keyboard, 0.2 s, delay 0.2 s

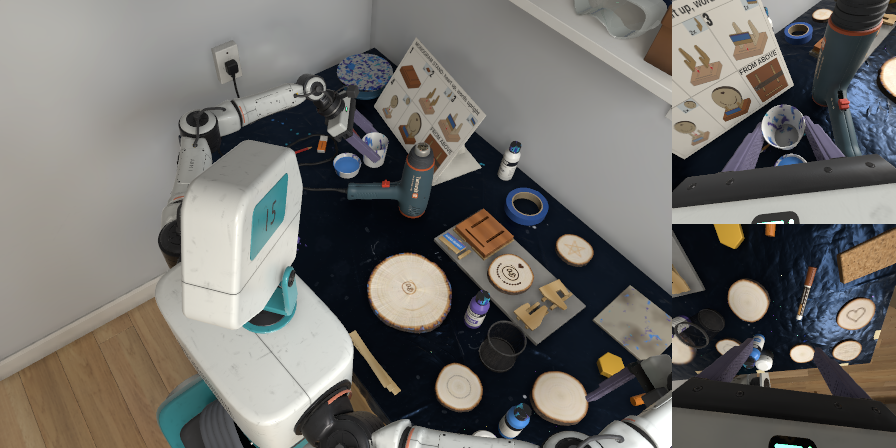R 495 1017 280, -33 94 -9, 27 0 -96, 112. L 105 1094 1052, 66 75 -6, -10 1 -100, 69. Base. Camera 1197, 0 81 59, 100 0 0

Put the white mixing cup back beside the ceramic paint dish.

L> a46 s5 x3
